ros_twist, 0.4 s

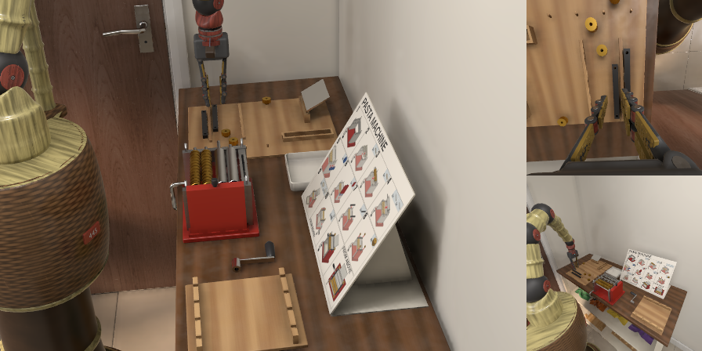R 223 591 81, -1 -1 -100, -88 -47 1, 28. Base. Camera 1178 -1131 1026, -37 77 -52, 91 40 -5

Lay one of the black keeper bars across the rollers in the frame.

twist: {linear: {x: -0.002, y: 0.001, z: -0.007}, angular: {x: 0.00, y: 0.00, z: 0.00}}
gripper: {position: 0.028}
cmd_vel: {linear: {x: 0.000, y: 0.000}, angular: {z: 0.000}}
